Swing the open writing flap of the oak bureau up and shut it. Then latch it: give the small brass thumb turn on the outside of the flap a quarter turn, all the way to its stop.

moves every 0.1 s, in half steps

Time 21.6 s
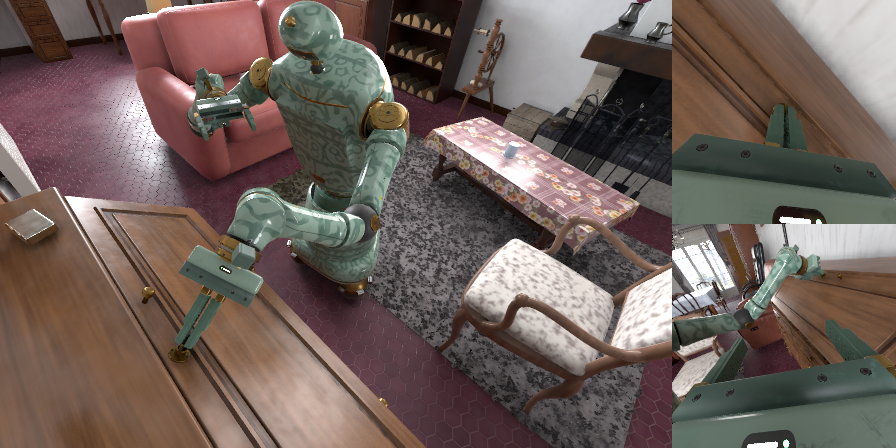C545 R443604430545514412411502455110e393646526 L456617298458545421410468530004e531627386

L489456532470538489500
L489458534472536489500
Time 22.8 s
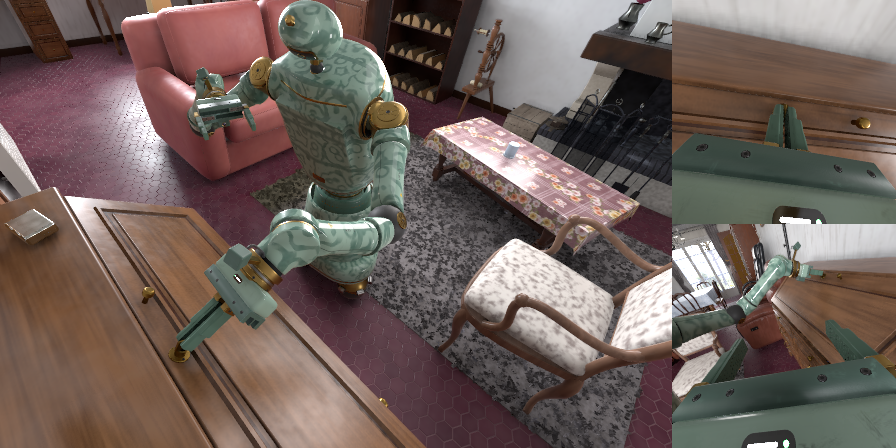C545 R442604431545513412411502455110e393646527 L456617298433540437433505574005e546624382

R526492515 L485458540
hold
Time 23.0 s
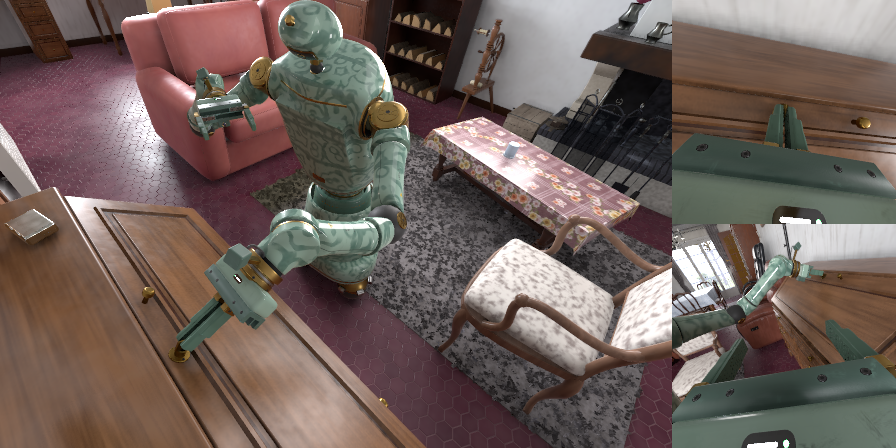C545 R443604430545513412411502455110e393646526 L456617298433540437434505575005e546624382

R523492519 L483458541
hold
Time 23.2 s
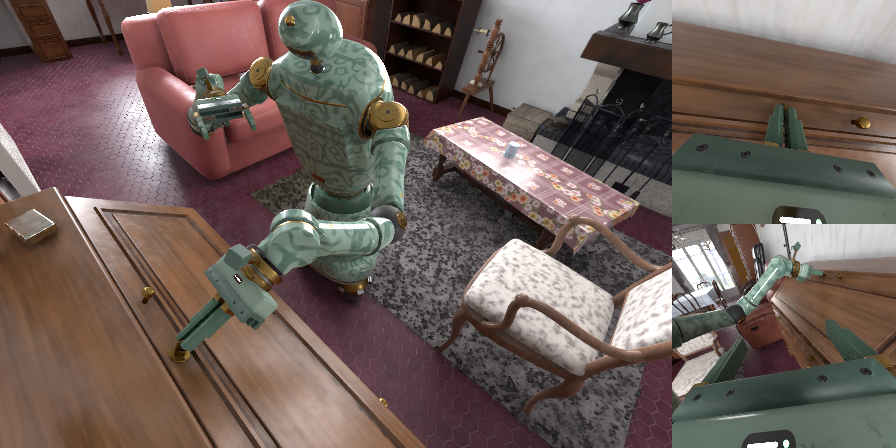C545 R442604431545513412411502455110e393646526 L456617298433540437433505574005e546624382

hold
L485458540490512506525
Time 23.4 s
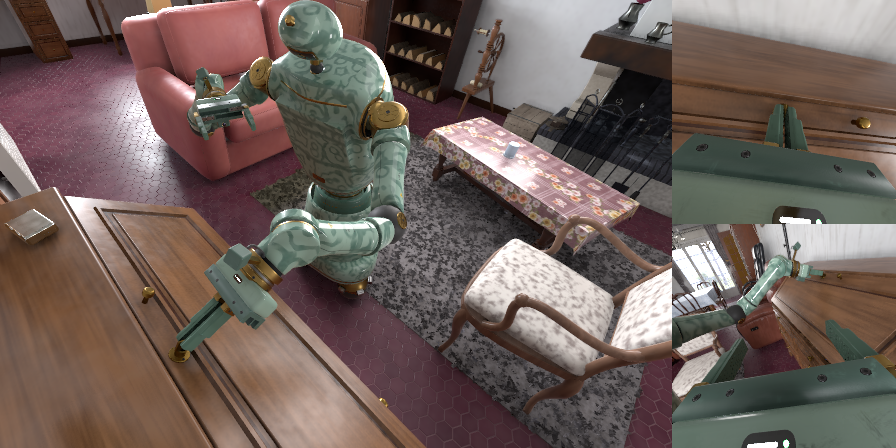C545 R442604430545513412411502455110e393646526 L456617298433540437433505574005e546624382

R527494517
hold
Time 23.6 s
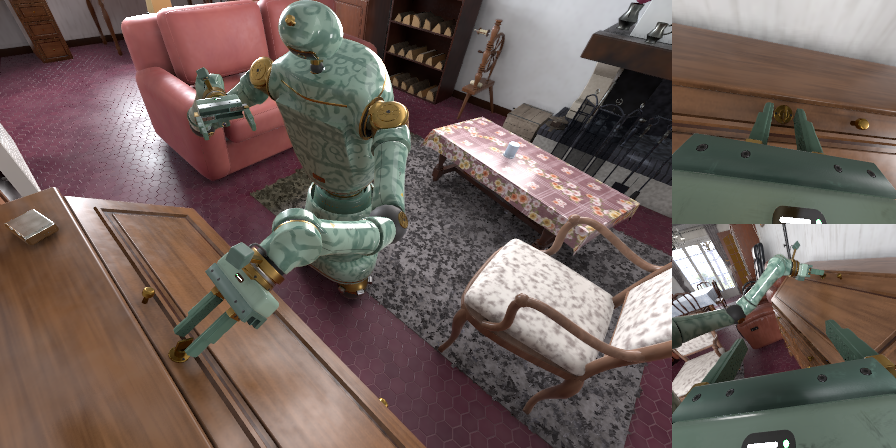C545 R443604430545513412411502455110e393646526 L457616298432539437434504575030e546624382

hold
L481464541490510504509
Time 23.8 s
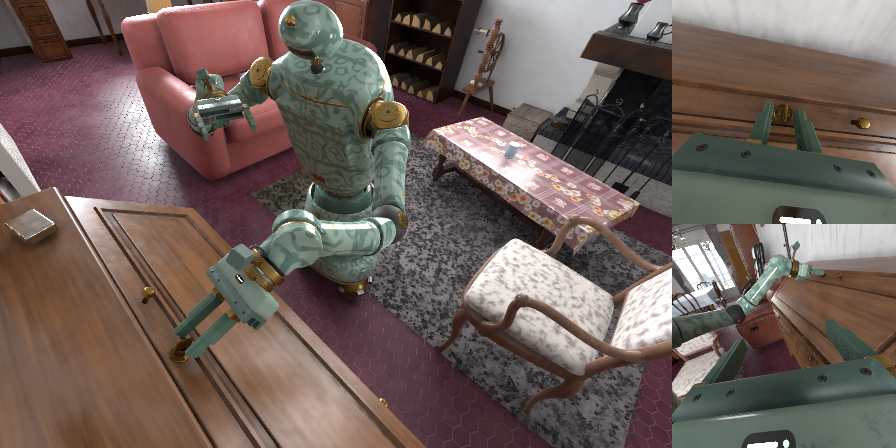C545 R443604430545513412411502455110e393646526 L457617298432539438434504575039e546624382

L487462544
L492462546492508502540
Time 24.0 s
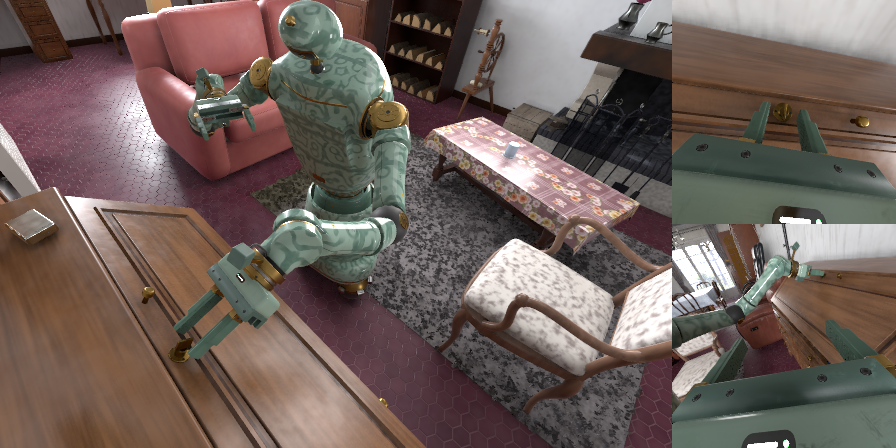C545 R442604430545513412411502455110e393646526 L457617298433539437434505575054e547624382

L512454554494506502540
L532444565494506502540
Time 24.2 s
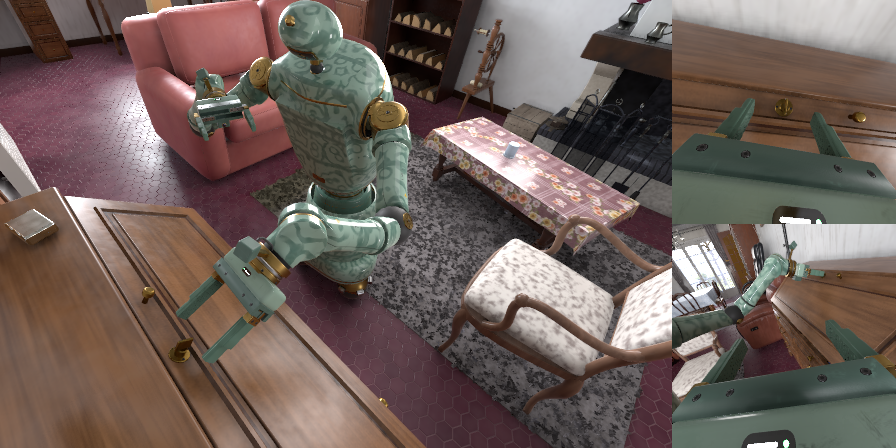C545 R442604430545513412411502455110e393646526 L459616300433540437433505574079e549625382

L546438572496506504531
L550440572498504504500
